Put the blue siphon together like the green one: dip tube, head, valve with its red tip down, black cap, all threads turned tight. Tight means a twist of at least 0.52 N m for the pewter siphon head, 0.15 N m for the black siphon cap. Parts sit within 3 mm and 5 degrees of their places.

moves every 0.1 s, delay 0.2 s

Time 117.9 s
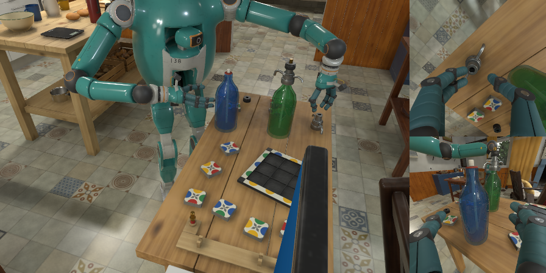C537 R501639502596515525525499403117t500432645i512566647m488566646e377631516 L616653506500600500412500452035t500527645i512474647m488474647e604595580

R501510503
R501505502
hold
hold
hold
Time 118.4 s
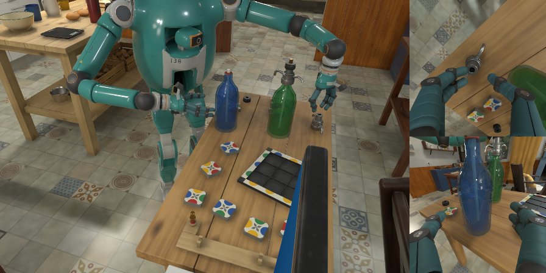C537 R502648504595518524525500403117t500432645i512566647m488566646e377633518 L616653506500600500412500452035t500527645i512474647m488474647e604595580

hold
hold
hold
L502506502
L505513503
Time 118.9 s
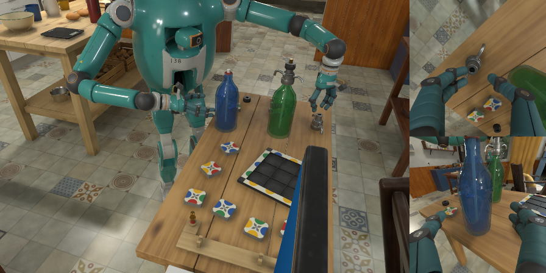C537 R502648504595519524525500403117t500432645i512566647m488566646e378633518 L616653506500600500412500452035t500527645i512474647m488474647e604595580

L505519504
L504521503t500498500i500503500m500503500
L502517501t500495499i500504499m500504499
L500512500t500498500i500503500m500503500
Lt500494499i500505499m500505499
